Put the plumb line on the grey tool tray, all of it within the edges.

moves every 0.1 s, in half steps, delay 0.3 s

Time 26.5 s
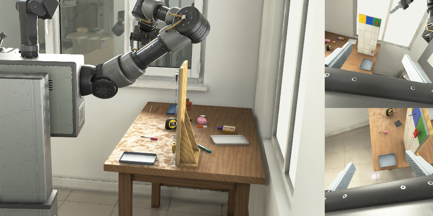C516 R487572720498573568599511491110e526535624 L361586741600507498498503400110e264627709

hold
B500500497
B500500488
B500500474
R504500498 B500500460
B500500449
R505500496 L506500498 B500500439
L504500498 B500500431
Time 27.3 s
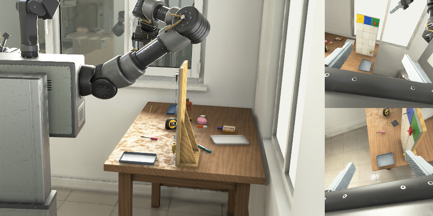C516 R491572715501573568598511487110e526535620 L366586742600507494493503400110e267627713

B500500425
L500498500 B500500421
B500500418
B500500420
B500500423
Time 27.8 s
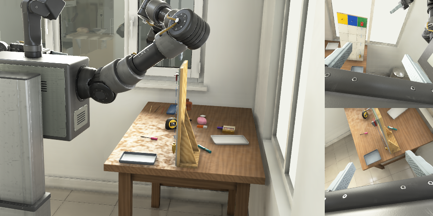C516 R509572687517573566593511464110e521536589 L394586743595507471470503405110e289627737

L500500500 B500500427
B500500434
L498500501 B500500442
B500500452
B500500465
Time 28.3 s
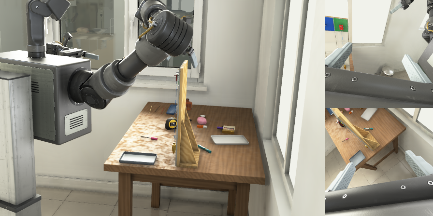C516 R522572651534573559579511440110e506536552 L426586736584507445445503416110e324627760

R499500503 L496500502 B500500477
hold
R498500505
L497500503
hold
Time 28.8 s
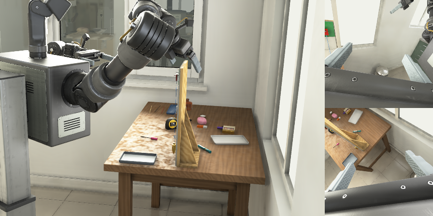C516 R524572632542573554570511430110e493536535 L441586729575507435434503425110e346627768

hold
L501500497
hold
hold
hold
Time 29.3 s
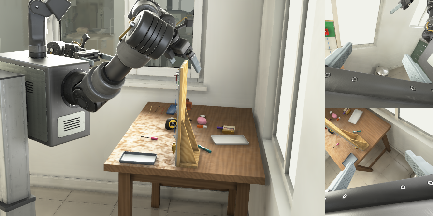C516 R524572633542573554570511430110e492535535 L440586730575507435434503425110e346627768

L510500503501498502460
L524502505502494506460
L548506511504490509460
L570508517505486513460
L591510521507480517460
L603512525508476520500
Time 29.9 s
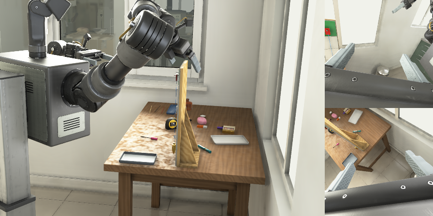C516 R523572633542573554570511430110e493535535 L443586731577509437436503423093e347626768

L608516525509476522500
L608516525509476522500
L608516525509474522500
L608516525509474522500
L607520523509474522500
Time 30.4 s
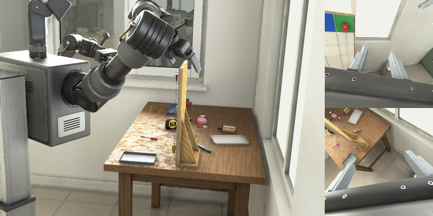C516 R524572633542573554570511430110e492535535 L466589736583525450449499414046e363616770

L606522522509474522500
L607524519509474522500
L604524516509474522500
L593526512508476520500
L581526508509480516500
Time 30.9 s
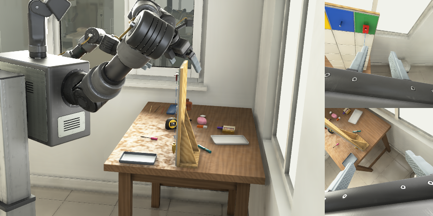C516 R524572633542573554570511430110e492535535 L492594742585543470468497405046e384602767

L555522503506486510500
L535516501503490507500
L516508502502494504500
hold
hold
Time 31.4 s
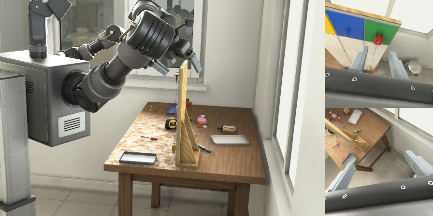C516 R524572633542573554570511430110e492535535 L511600743581556486483500401046e401591758

hold
L516506498
L535512495
L545516493
L540514492
L528510495
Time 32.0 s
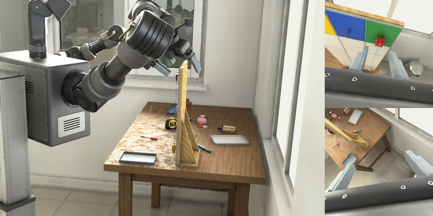C516 R524572633542573554570511430110e493535535 L513601744581557487485500401046e404590757

L518504497
hold
L502500499
hold
hold
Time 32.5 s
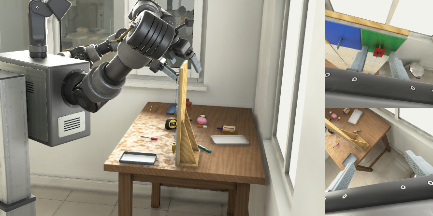C516 R524572633542573554570511430110e493535535 L522604742581557487485500401046e410589752

hold
L498500501500498500460
L498498501500498500460
L500498500500500500460
L500498500500502500460
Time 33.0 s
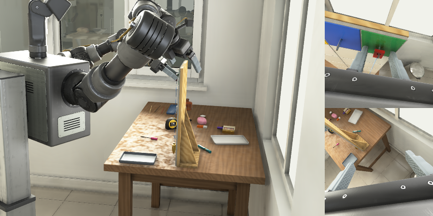C516 R524572633542573554570511430110e493535535 L522604742581557487485500401046e410589751

hold
hold
hold
L500496500
L498496501
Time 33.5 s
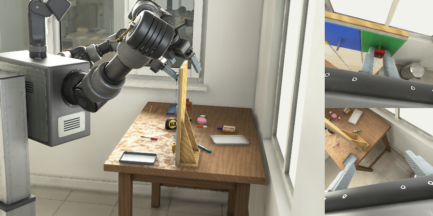C516 R524572633542573554570511430110e493535535 L522604742581557487485500401020e410588751

L492496501
L482498503
L471498503e483518516
L462498507
L455500512
L452500515500500500500
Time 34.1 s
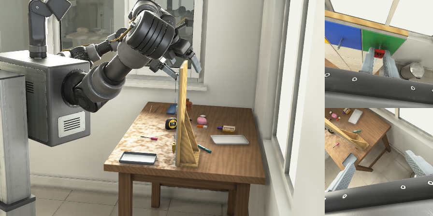C516 R524572633542573554570511430110e493535535 L521603742581557488485500401020e409589752

L452500520
L453500521
L453500523
L452500526500498500500
L453500528e455498527
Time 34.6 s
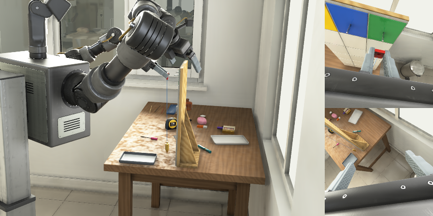C516 R524572633542573554570511430110e492536535 L510603745581557488485500401020e401593758

L457502526e454494525
L462500524
L474500521
L486502519
L496500517
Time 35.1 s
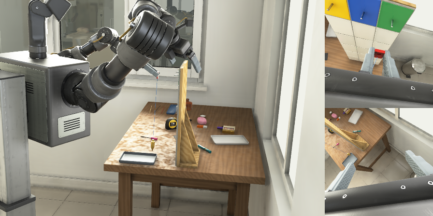C516 R524572633542573554570511430110e493535535 L499603752581557489486500401020e391594765

L499500513
L501500508501498502500
L500500504
hold
hold
